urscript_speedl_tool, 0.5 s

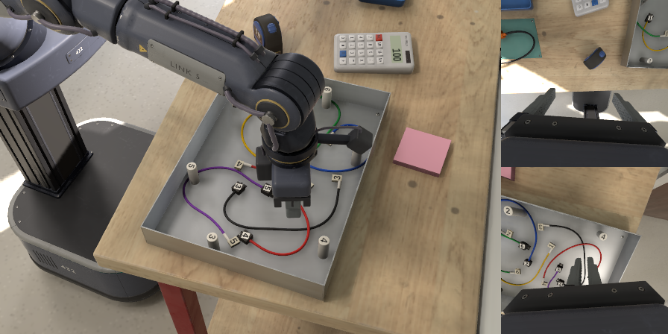R 22 710 478, 3 100 -1, -2 -1 -100, 11. L -53 609 951, 0 100 0, -41 0 -91, 110. Camera 784, -4 79 61, 100 5 0

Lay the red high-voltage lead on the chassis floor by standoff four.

speedl(in_tool([-0.001, -0.002, 0.097, 0.03, -0.06, 0.01]), a=5) # right
rq_move(230) # right
speedl(in_tool([0.000, -0.001, 0.000, 0.00, 0.00, 0.00]), a=5) # left
rq_move(0) # left
